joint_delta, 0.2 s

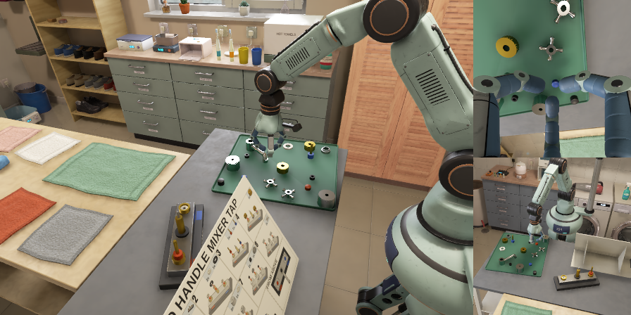R joints 15 27 99 3 48 -69, 492 -129 147, 1 1 -100, 62 78 2, 20, tips 0 -18 132, 15 9 133, -16 9 133. Torso joints 312. Base. Camera 262 685 738, 32 -75 -59, -93 -36 -5

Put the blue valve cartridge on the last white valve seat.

R568501521501482492501t500500500i500500500m500500500
